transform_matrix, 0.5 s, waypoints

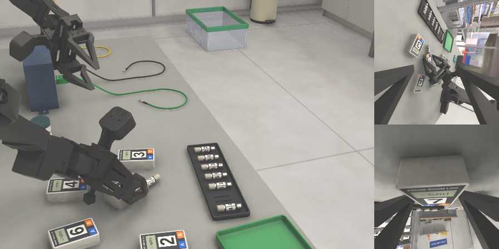R 389 -59 18, 67 29 -68, -40 92 0, 61. L 366 133 165, 29 -82 -49, 11 -48 87, 66. Camera 193 -730 561, 36 78 -51, 91 -40 2
right matrix: -0.626 -0.403 0.668 0.389 -0.276 0.915 0.293 -0.059 -0.730 -0.001 -0.684 0.018; gripper: 0.061
left matrix: 0.953 0.106 0.285 0.366 0.300 -0.479 -0.825 0.133 0.049 0.871 -0.489 0.165; gripper: 0.066

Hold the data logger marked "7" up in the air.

right matrix: -0.624 -0.404 0.669 0.389 -0.279 0.915 0.293 -0.059 -0.730 -0.003 -0.683 0.017; gripper: 0.039
